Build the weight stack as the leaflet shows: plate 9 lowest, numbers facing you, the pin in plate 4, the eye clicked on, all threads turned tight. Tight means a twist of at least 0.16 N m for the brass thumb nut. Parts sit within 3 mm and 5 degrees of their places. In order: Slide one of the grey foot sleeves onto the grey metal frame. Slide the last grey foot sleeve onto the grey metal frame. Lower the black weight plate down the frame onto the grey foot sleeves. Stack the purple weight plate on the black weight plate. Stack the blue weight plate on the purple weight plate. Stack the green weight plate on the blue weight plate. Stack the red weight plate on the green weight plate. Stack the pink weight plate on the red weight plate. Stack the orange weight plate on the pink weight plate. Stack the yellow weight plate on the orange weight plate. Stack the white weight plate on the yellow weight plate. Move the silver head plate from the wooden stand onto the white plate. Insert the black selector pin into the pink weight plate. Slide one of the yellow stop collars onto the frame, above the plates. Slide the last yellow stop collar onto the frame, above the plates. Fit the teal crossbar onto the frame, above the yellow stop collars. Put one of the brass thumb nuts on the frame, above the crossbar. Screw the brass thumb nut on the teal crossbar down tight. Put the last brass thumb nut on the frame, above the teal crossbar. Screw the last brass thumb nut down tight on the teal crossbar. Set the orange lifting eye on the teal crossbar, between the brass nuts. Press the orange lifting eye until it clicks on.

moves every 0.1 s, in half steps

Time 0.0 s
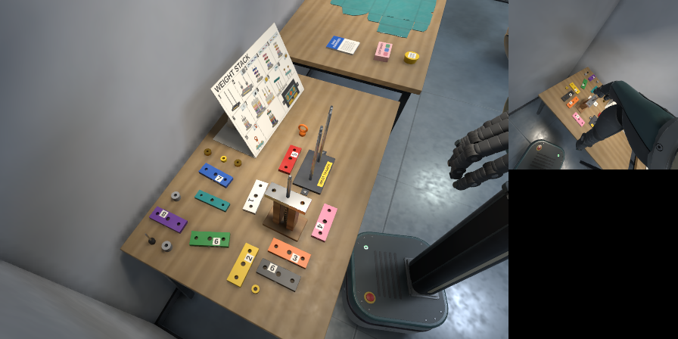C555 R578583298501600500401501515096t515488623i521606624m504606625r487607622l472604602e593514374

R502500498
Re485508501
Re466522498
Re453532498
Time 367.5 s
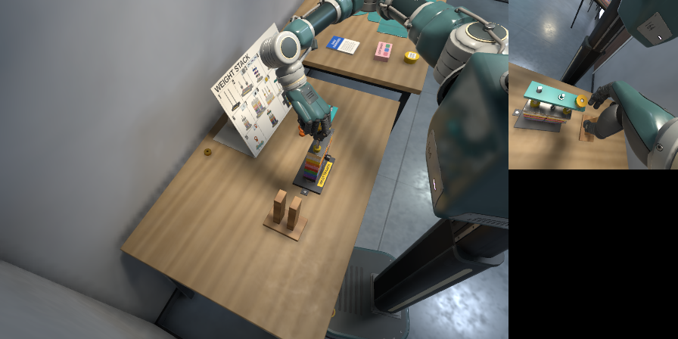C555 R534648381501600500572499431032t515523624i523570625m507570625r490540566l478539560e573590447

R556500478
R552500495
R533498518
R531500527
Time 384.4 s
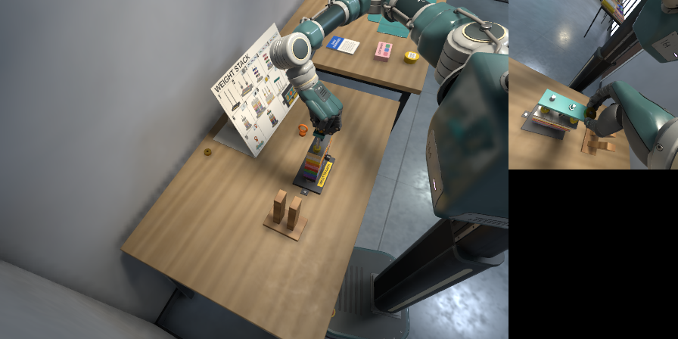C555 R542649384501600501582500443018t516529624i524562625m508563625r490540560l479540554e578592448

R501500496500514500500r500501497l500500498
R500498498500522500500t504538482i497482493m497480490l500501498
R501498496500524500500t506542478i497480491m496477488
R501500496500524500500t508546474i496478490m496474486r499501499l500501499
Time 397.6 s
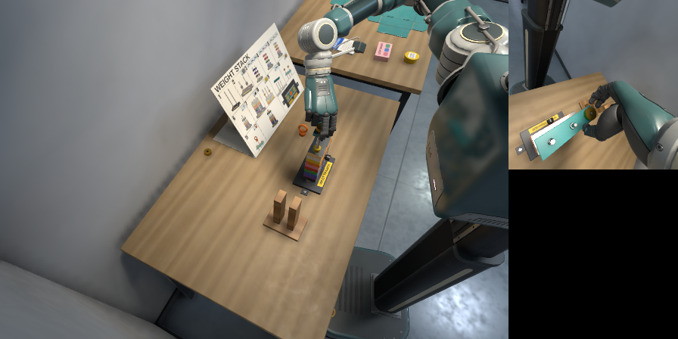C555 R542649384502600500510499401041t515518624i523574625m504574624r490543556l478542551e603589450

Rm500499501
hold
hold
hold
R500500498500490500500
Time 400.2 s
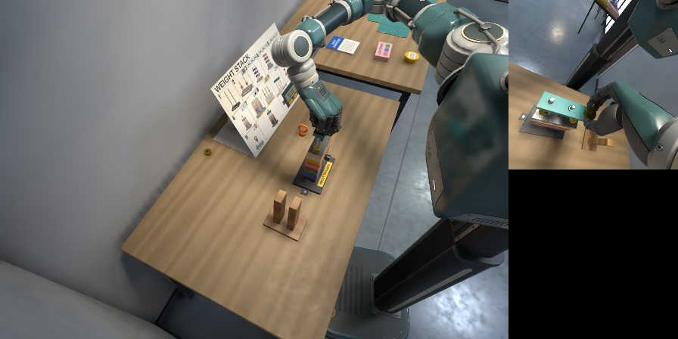C555 R542649384501600500578499437022t515527625i524564626m507564626r490540566l479539560e580592448

Rt502525492i498491496m499491495r500500498l500500498
Rt504536485i497486494m499486492r500500497l501500497
Rt504535485i497484494m499484493
Rr500500497l501501497
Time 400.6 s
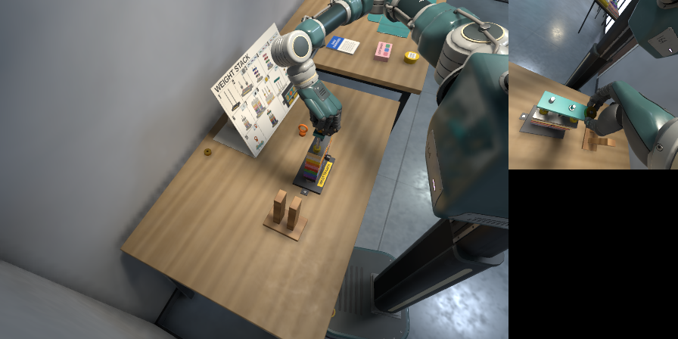C555 R542649385501600500578499437019t515530624i523563625m506564625r490540563l479539557e580592448

Ri498483494r500500497
Rm500484493l500500498
Rr500501497l500500498
Rl501499499
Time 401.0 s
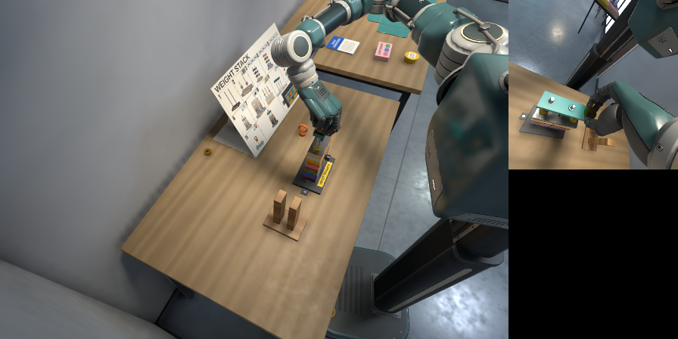C555 R541649384501600500578499437018t516530624i525563625m506563625r490540560l479539554e580592448

Rt503534485
Rr500500499l501499501
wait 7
R503498497500508500500
R503498497500518500500
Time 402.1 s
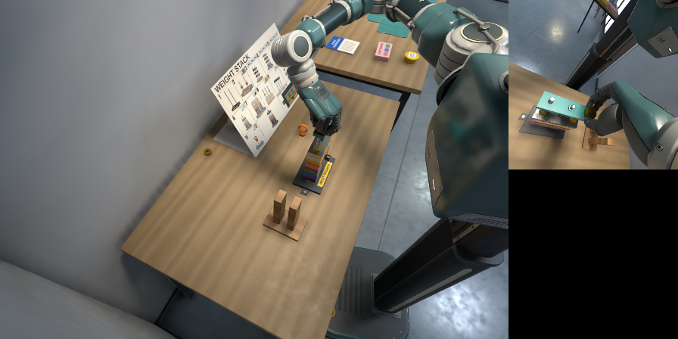C555 R541649384501600500576499435018t515530624i525563625m506563625r490541558l479538554e581592448

R503498497500522500500
R503498497502524500500
R503498497500524500500
R501498496500524500500
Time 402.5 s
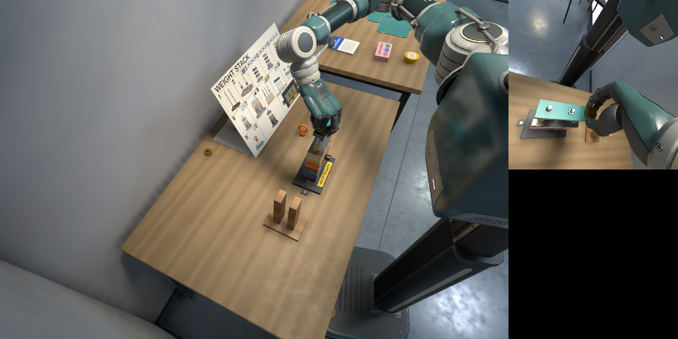C555 R542649385501600500564500423018t512530624i525562625m506563625r490541558l479538554e586592449

R501498496500524500500
R501498494500524500500
R501498494500524500500
R499498494500524500500
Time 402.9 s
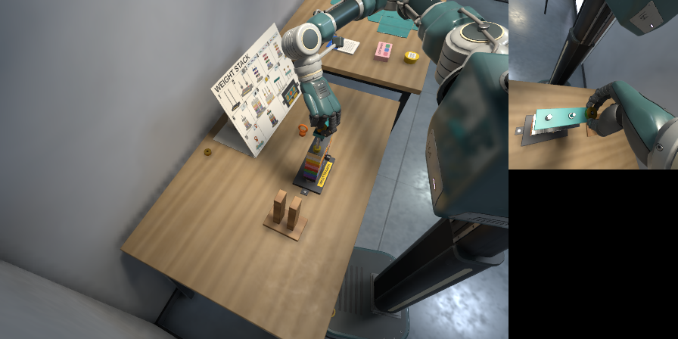C555 R542649385501600500550499413017t509531624i525561625m507564625r490541558l479538554e591591450

R499498494500524500500l500499500
R499496494500524502500i497489496
R497496495500518502500t512533486
R499498496500512500500t513533486
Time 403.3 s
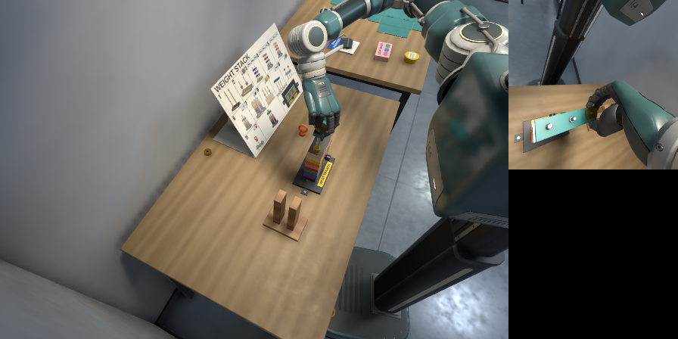C555 R542649385501600500536499407016t506531623i526561625m507564625r490541558l479538554e595591450

R499498496500510500500
R501498496502508500500i496487495
R501498496502508502500t512532486
R501496496500508502500
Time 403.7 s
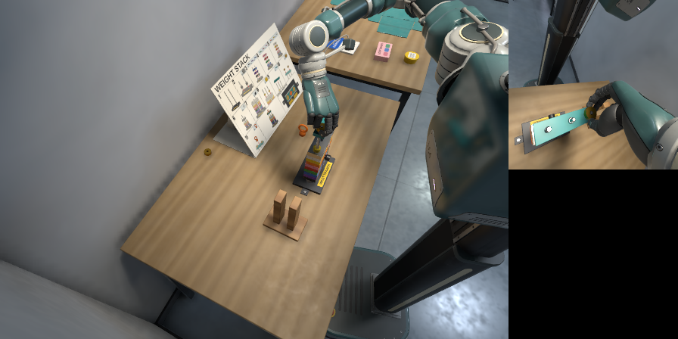C555 R542649384501600500530500405016t508531623i525562625m507563625r490541558l479537554e597591450

hold
hold
Rt519531487
hold
hold
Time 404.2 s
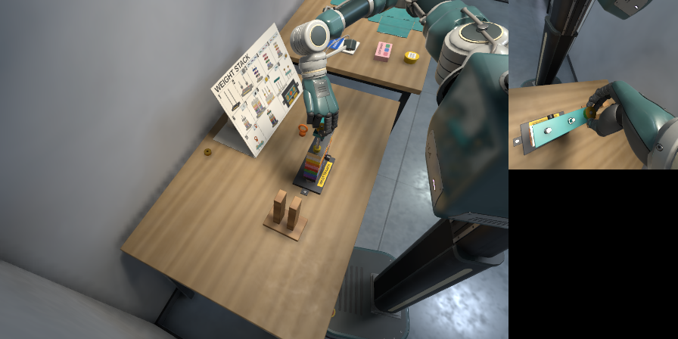C555 R541649384501600500529499404016t510531624i525562625m507562625r490541558l479537554e597591450

Rt517532486
hold
Rt515532486i496485495m499487494
hold
hold
hold
Rt519532486
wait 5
Ri497483494
hold
hold
Rt504491500i500508500m501507499
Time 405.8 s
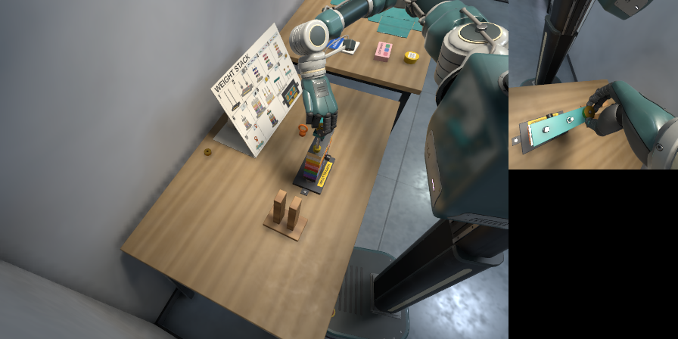C555 R541649384500600499529499404017t513531624i525563626m507561624r490541558l479537554e597590450

Rt504481499i499507499
Rt506480499i498507499m502507498
Rt501487499i499506500m501509500
Rt498502501i499503501m498506502
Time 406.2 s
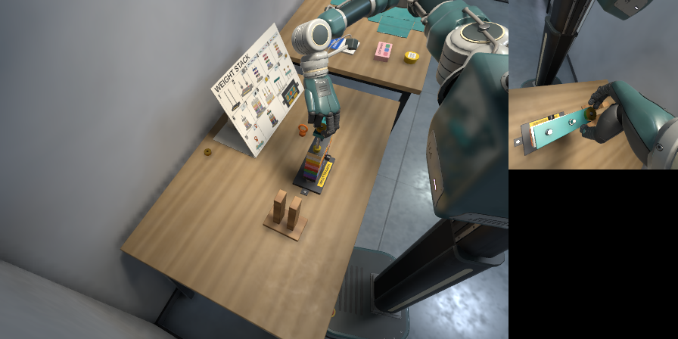C555 R542649384501600500528499404044t518512623i523572625m509570623r490541558l479537554e598590450

Rt497508501i499501501m496503502
Rt498508501i498499500
hold
Rt499502500
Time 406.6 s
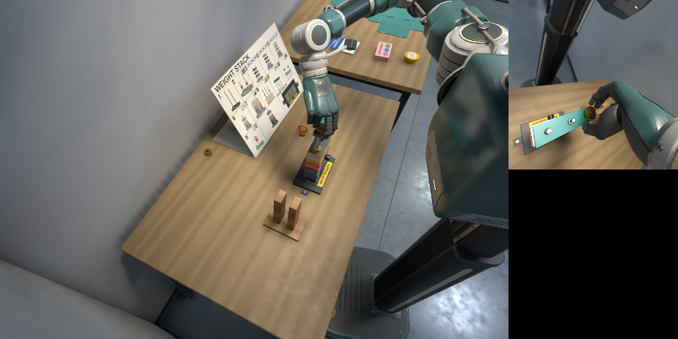C555 R542649384501600500528499404038t515520624i521572625m505573625r490541558l479537554e598590450

hold
hold
R503486497t500499500i502502500m502501500r500499504l500501504
R500468498
R492456500500502500500
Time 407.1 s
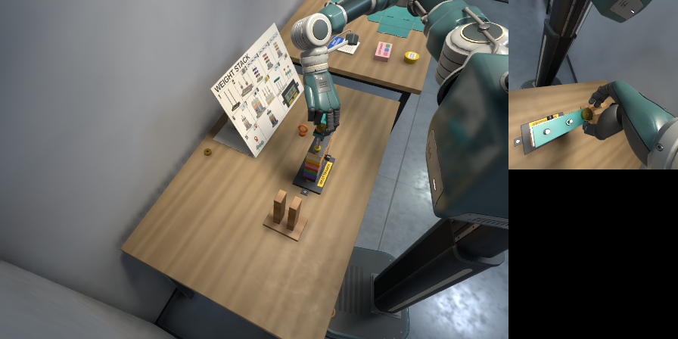C555 R541644384501600500528499404039t515520624i523574625m506574625r490540562l479538557e598590450

R478454505500506500500r500500502e492486500
R448458515500524500500r500500502l501500501
R419464525500544500500r500500502
R410472527500562500500r500500502l500501501
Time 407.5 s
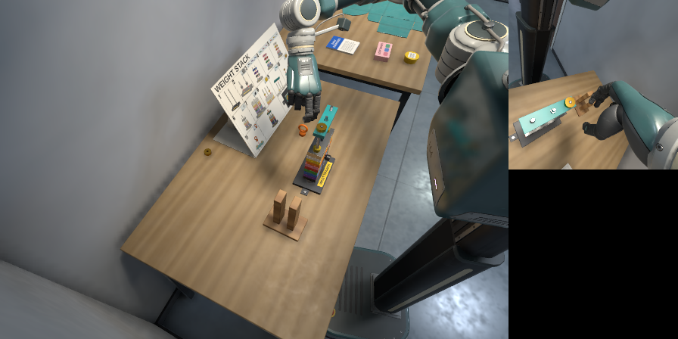C555 R528636389501600499505499400040t515520624i523574625m507574625r490540564l479538559e594588450

R414478526500576500500r500500502
R419484525502582500500
R421488525502582502500
R419492525500582502500
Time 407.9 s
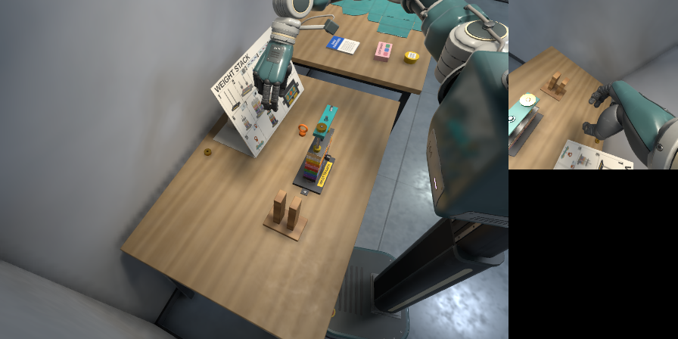C555 R510633395502600500447500415040t515520624i523574625m507574625r490540566l479539559e593588450

R419494525500584502500
R419498525502584502500
R419502525502582500500
R419506525502582500500
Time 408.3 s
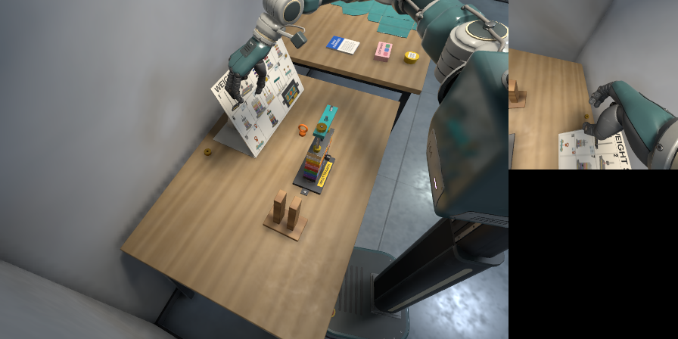C555 R491633401502600499407502462040t515520624i523574625m507574625r490540566l479539559e586588450

R419510523502582502500
R419514523502584502500e427486486
R421520523502584502500e417484477
R419526525502582502500e408496469
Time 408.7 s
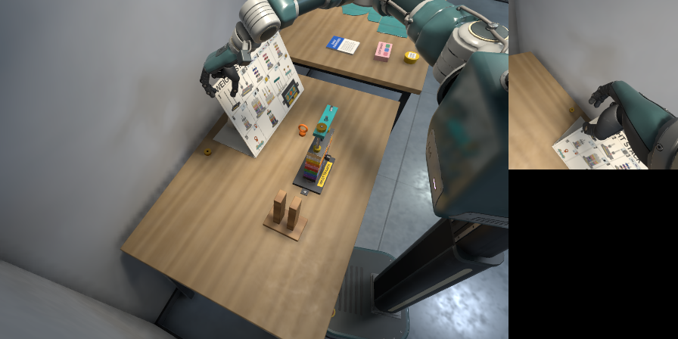C555 R473637407501600499403501523040t515520624i523574625m507574625r490540566l479539559e571586446

R419540525502578500500
R414560526502564500500
R414584526502546500500
R430606521502524500500
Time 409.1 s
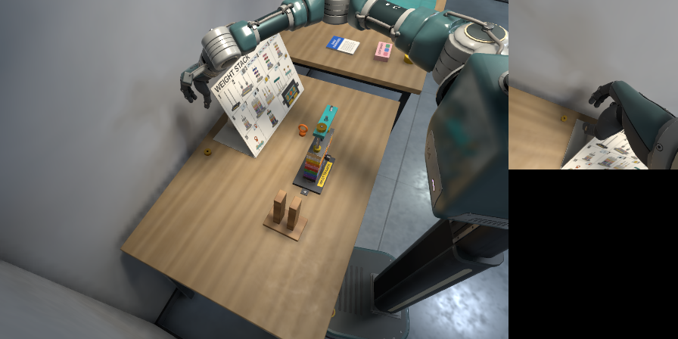C555 R454652413501600499421502561040t515520624i523574625m507574625r490540566l479539559e551591436

R451622516e453552461
R475630509e470554469
R491632502e480560471
R500626498e486560472
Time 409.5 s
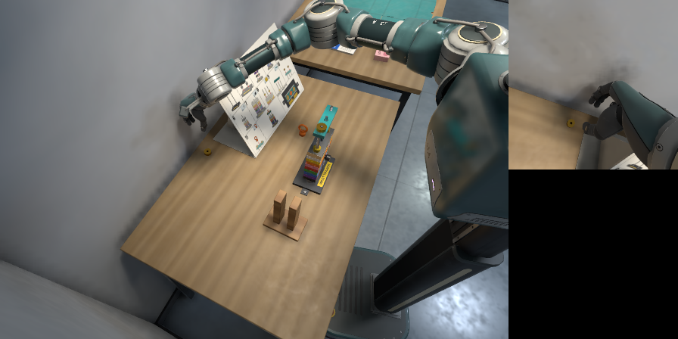C555 R449680415501600499422501562040t515520624i523574625m507574625r490540566l479539559e543603429

R503614497
R503592497502500500500
R505570497
R503546497
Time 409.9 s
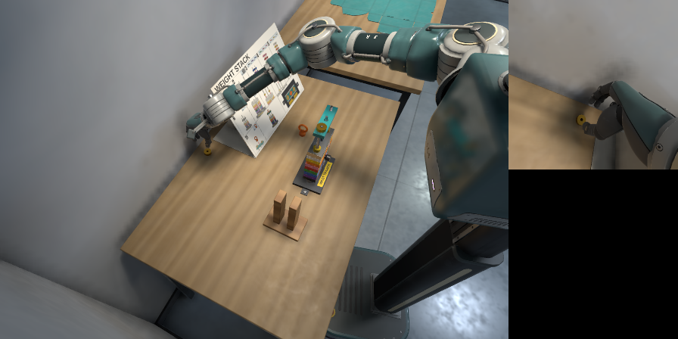C555 R449698415501600500422501562040t515520624i523574625m507574625r490540566l479539559e541613423

R502526498
R502510498
hold
hold
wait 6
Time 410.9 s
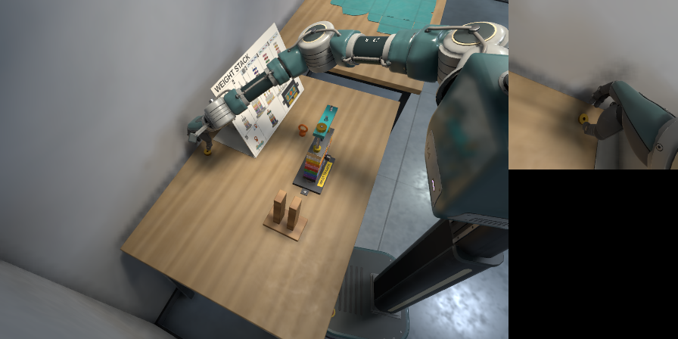C555 R449701415501600500422501562040t515520624i523574625m507574625r490540566l479539559e541615422

R505514503
R508532508
R512550511e497522485
R510556510e495528478
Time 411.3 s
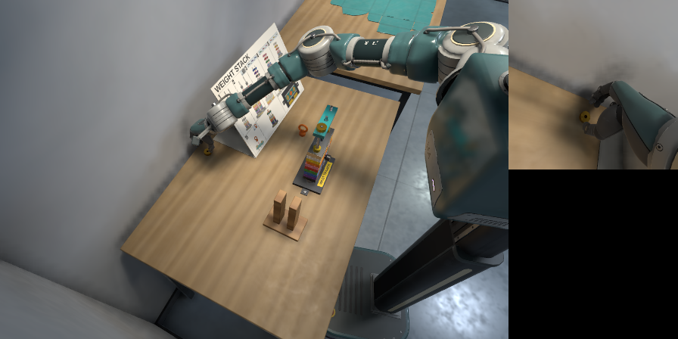C555 R450707417501600500422501562040t515520624i523574625m507574625r490540566l479539559e541618421

R507546506e495528478
R504530499e496520483
R502512498e496508491
hold
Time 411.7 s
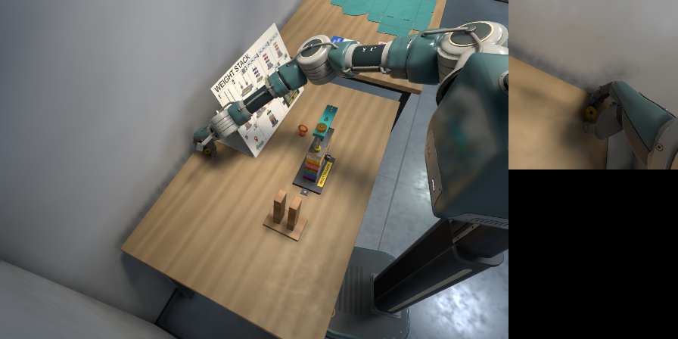C555 R451715418501600500422501562040t515520624i523574625m507574625r490540566l479539559e540622418

hold
hold
Rt500503500i500498500m500498500
Rt500505500i500496500m500496500
Ri500496500
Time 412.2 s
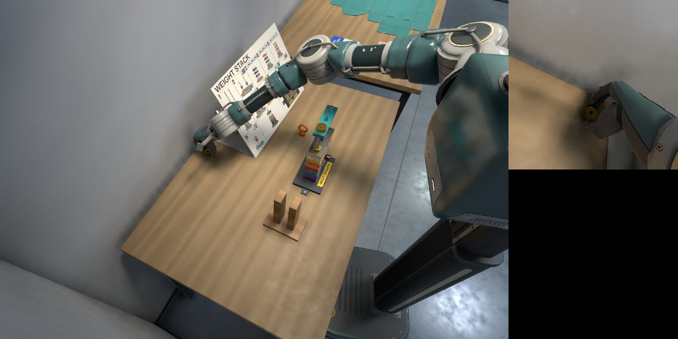C555 R451715418501600500422501562033t515523624i523571625m507571625r490540566l479539559e540622418

Rt500504500i500496500m500496500
Rt500504500i500496500m500496500
Rt500504500i500496500m500496500
Rt500504500i500496500m500496500
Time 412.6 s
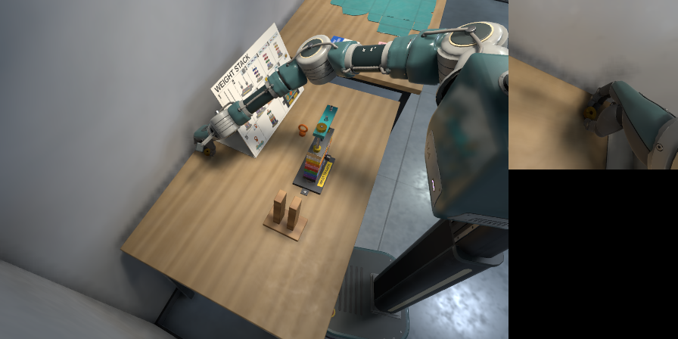C555 R451715418501600500422501562024t515527624i523566625m507566625r490540566l479539559e540622418

Rt500504500i500496500m500496500
Rt500499500i500495500m500501500
Rt500505499i500499500m500499500
Rt501511497i500497499m499496499r500501498l500500498
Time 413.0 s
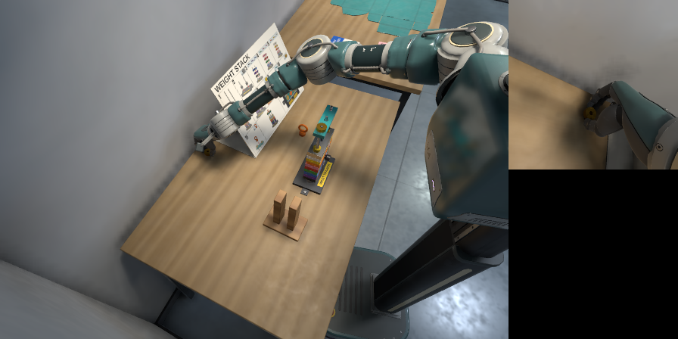C555 R451715418501600500422501562022t515528624i524565626m507566625r490540566l479539559e540622418

Rr500500497l501500497
Rt501508498r500500497
Rt501508498i499496498m500496498r500500497l501501498
Rr500500497l501500498
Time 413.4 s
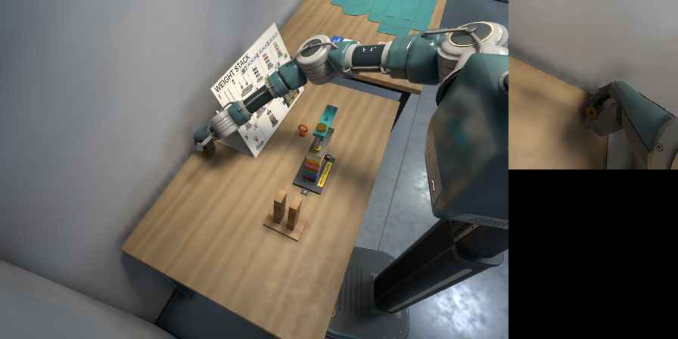C555 R451715418501600500422501562021t515530624i524564625m506565625r490540562l479540556e540622418

Rt500510498i499495499m500494498r500500497l500500498
Rr500500497l500500498
R503496497t500511497i499494499l500500498
R501484494r500501498l500501498
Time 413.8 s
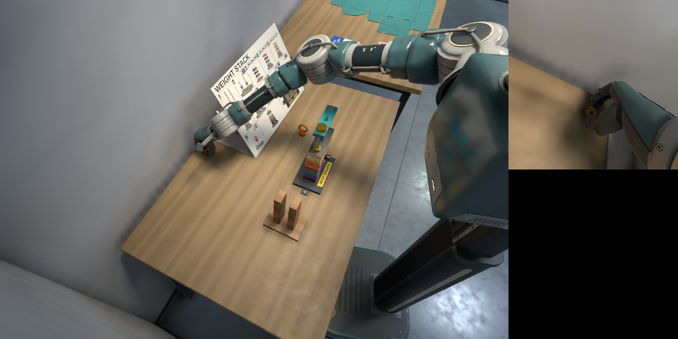C555 R451714417501600500421501562020t515530624i523564625m506565625r491540559l479540553e540622418

R498466491l500501498
R493434486t501512497m500494498r499501498
R490410479r499501499l500501499
R491402477t501513496i499494498m500493497e497452522
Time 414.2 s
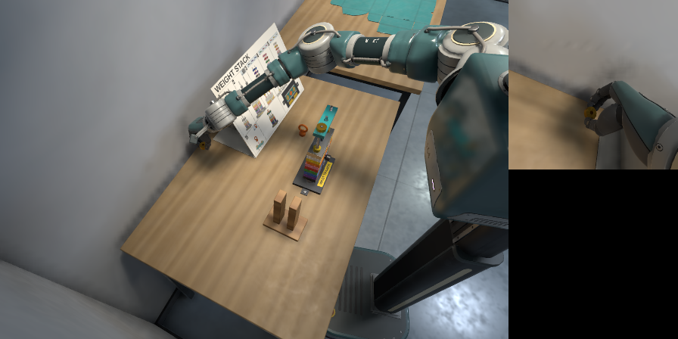C555 R449699414500600500422500562020t515530624i523564625m506565625r490541557l478541551e541616422

R494408480t501514496i499493498r500502499e496454518
R499408485500494500500e507454524
R510404492500482500500e523452536
R530400496500458500500e546446553
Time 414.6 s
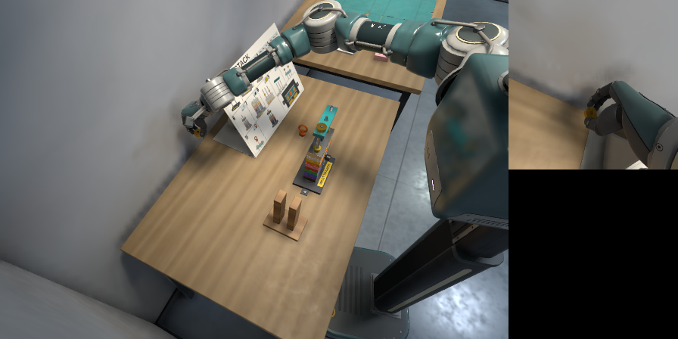C555 R450679412500600500416500554020t515530624i523564625m506565625r490543556l478542551e543605428

R544400495500434500500
R553414493500422500500
R553430493500420500500
R553446491500424500500
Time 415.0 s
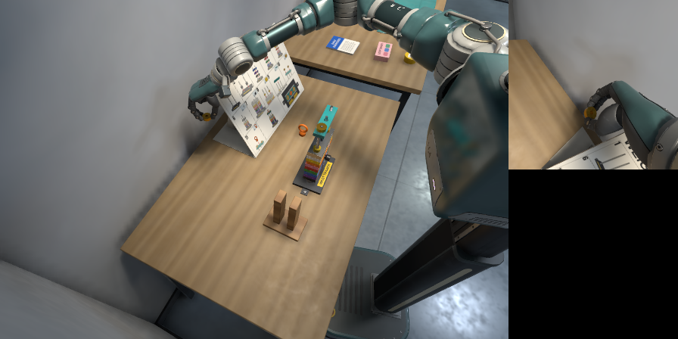C555 R461662411501600500400501500020t515530624i523564625m506565625r490543556l478542551e559595441

R553456491500428500500
R555460492498428500500
R559464493498428500500
R563466493500424500500
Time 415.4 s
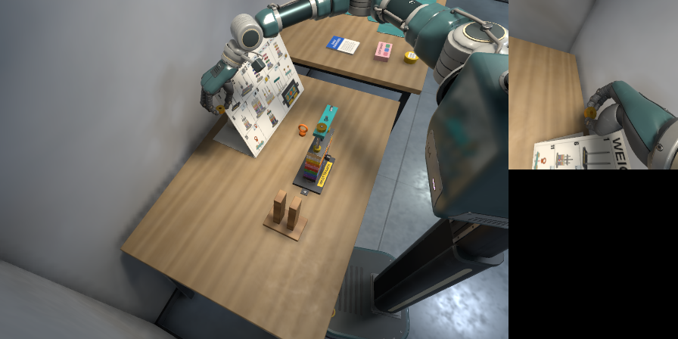C555 R473654410501600500414501449020t515530624i523564625m506565625r490543556l478542551e570592445

R570468491500420498500e527500508
R574472490500418498500e517496506
R574476490498418500500
R576478490498418500500
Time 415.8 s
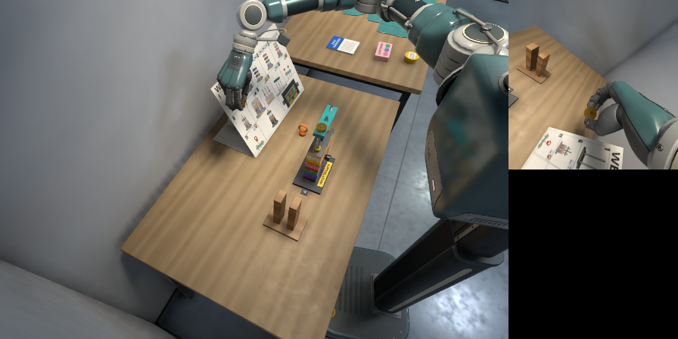C555 R489647408500600500459500409020t515530624i523564625m506565625r490543556l478542551e575591447

R577478493500418498500
R578484491500416498500
R578486491500416498500e494494499
R578488491500418498500
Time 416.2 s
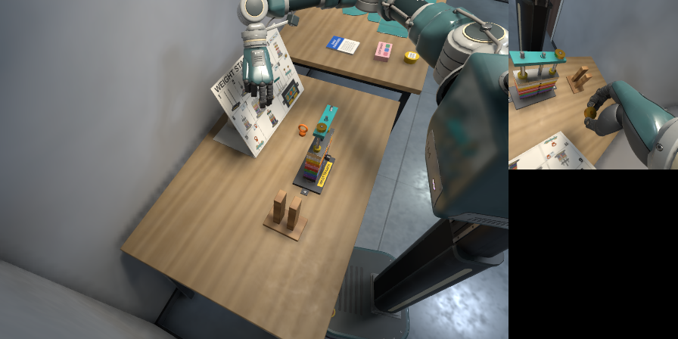C555 R506643407499600500520500402020t515530624i523564625m506565625r490543556l478542551e576591447

R580490491501418496500
R580492489501418496500
R580494489500418498500
R582496492500418498500e506498501
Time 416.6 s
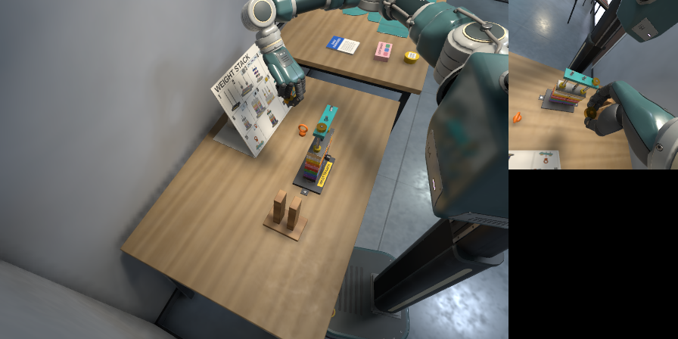C555 R523642406500600500573500431020t515530624i523564625m506565625r490543556l478542551e577591448

R584498490500418498500e510494502
R590498489502426498500e525494506
R594500490502440498500
R586502490500458498500
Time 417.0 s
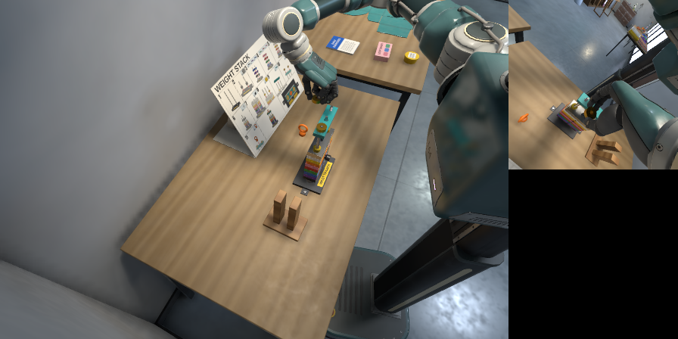C555 R542641404500600500597500475020t515530624i523564625m506565625r490543556l478542551e583589449

R570504491500476498500
R546504494500490498500
R528504494
R513502495500500498500
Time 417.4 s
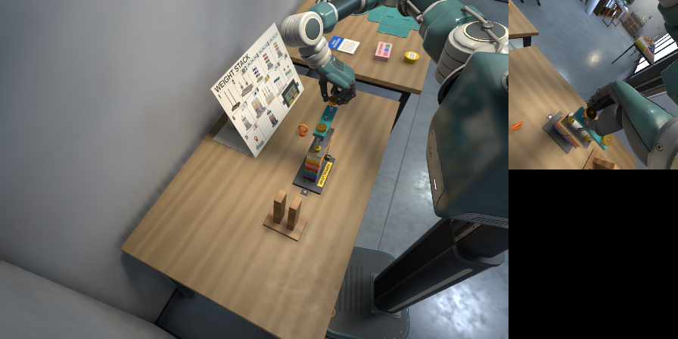C555 R551642403500600500598500483020t515530624i523564625m506565625r490543556l478542551e590589450

hold
hold
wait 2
Rm500493498l501499501
hold
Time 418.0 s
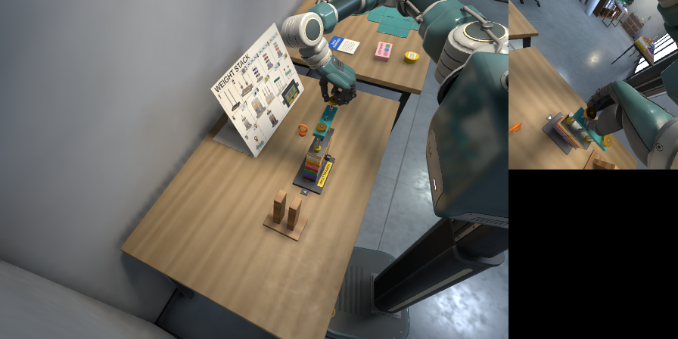C555 R551642403501600500598499483020t515530624i523564625m506565625r490543556l478541551e590590450

hold
Rl501499501
hold
Rl501499501
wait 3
R500500498
R500504500
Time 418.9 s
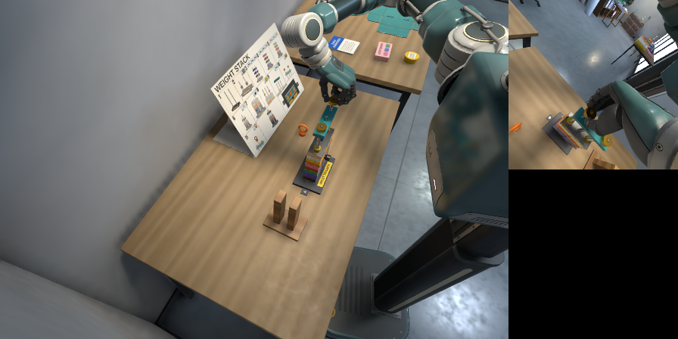C555 R551642403501600500598499483020t515530624i523564625m506565625r490543556l479539552e590590450

R500508500498500500500
R500508498
R500506498
R500508498
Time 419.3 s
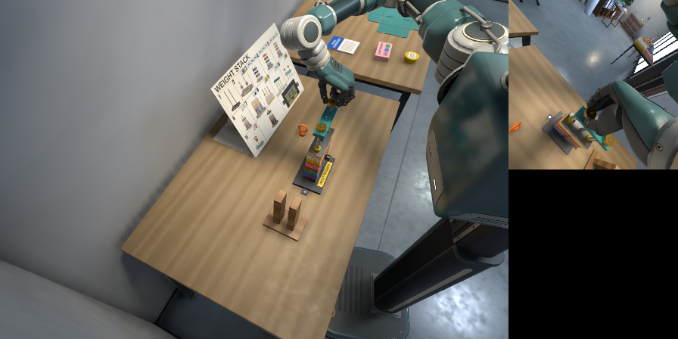C555 R551644404501600499598499482020t515530624i523564625m506565625r490543556l479539552e590590450

R501508496
R503508497
R503508497
R500508498
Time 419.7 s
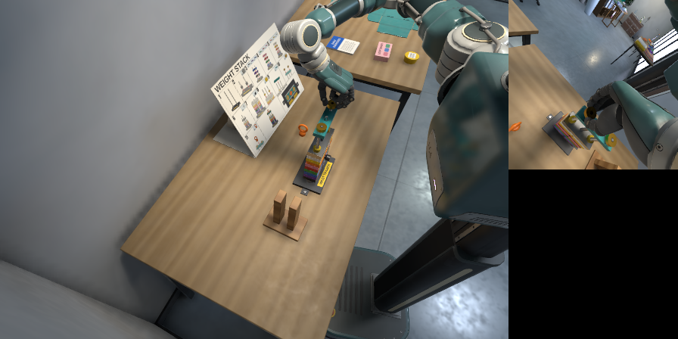C555 R551646404501600499598499482020t515530624i523564625m506565625r490543556l479539552e589591450

R500506498
R500508498500500500500
hold
R500502498
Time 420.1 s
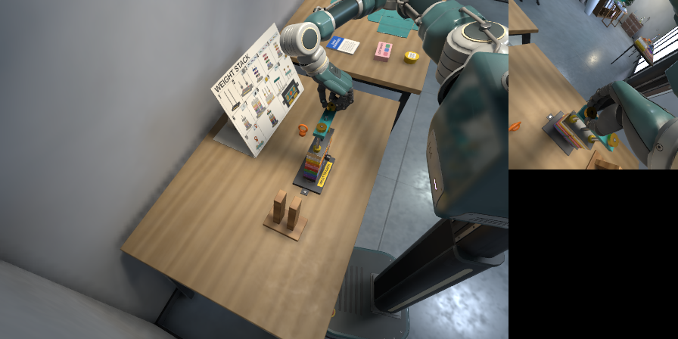C555 R551647404501600499598499483020t515530624i523564625m506565625r490543556l479539552e589591450

R500500498
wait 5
R502500498500500500500t501507498i499497499m500496499l500499501
Rt500499500i500499500m500499500l500500501
Ri500501500m500501500l500501500
Rt500499500i500502500m500502500l500501500
Rt500498500i500503500m500502500
Rt500497500i500503500m500503500
R501498496t500496500i500504500m500504500r500498503l500500502
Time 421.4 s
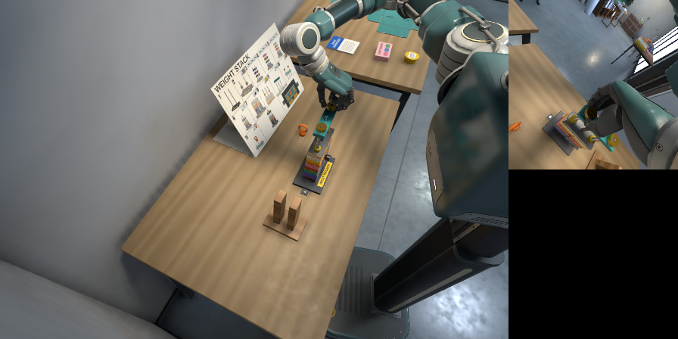C555 R551648404501600499598498482026t515527624i523567625m506568626r490543556l478540553e589591450

Rm500502500r500497504l500500503
Rr500498506
hold
Rl501500502
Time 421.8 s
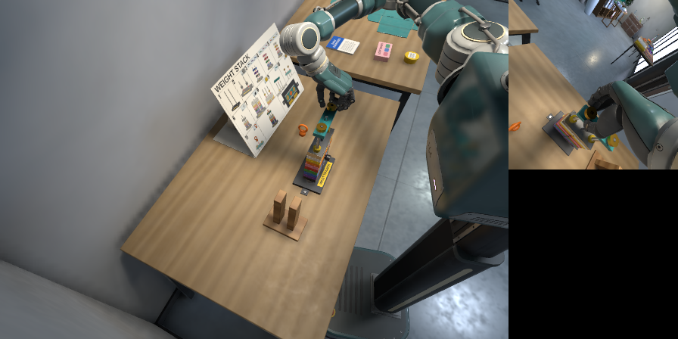C555 R551647404501600499598498482032t515524624i523570625m506571626r490540562l478540556e589591450

Rt500499500r500500502
Rr500500502l500500502
Rr500500502l500500502
Rr500500502
R509500486
R524500466502500500500l501499501
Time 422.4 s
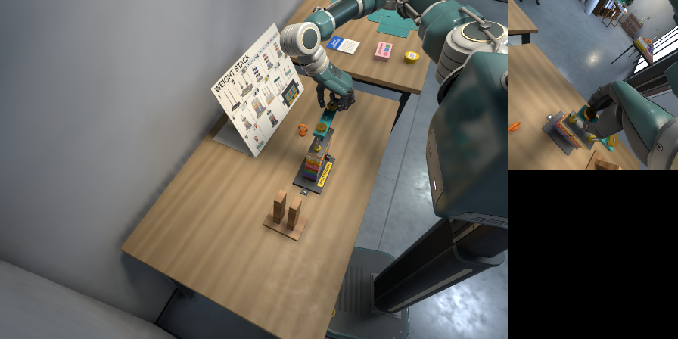C555 R551647403501600499598498482032t514523624i523570625m506570626r490540566l478540559e589591450

R525498471
R512498501
R508498528t501503500
R515500542t503505500
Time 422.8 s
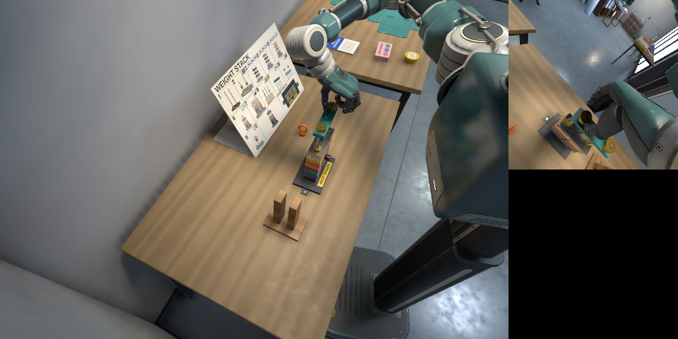C555 R554647402501600500599499483037t510518624i523570625m506570626r490540566l479539560e592591450

R509500543t506507500
R488500534t507510499
R467500519
R460500503t500500499
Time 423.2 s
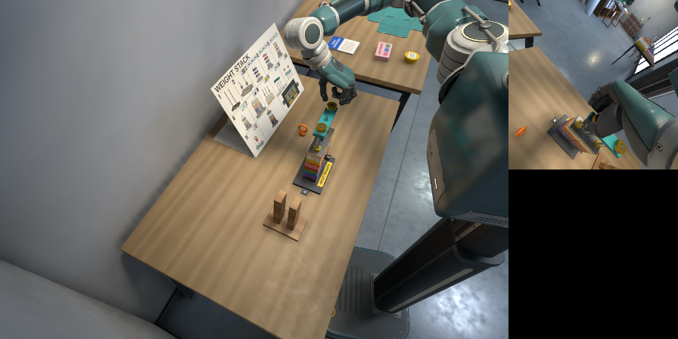C555 R552648410501600499598499482030t517525624i523570625m506570626r490540566l479539560e594591450

R470498489t498498500
R485498476
R491498465m499496499
R491498457m498492498
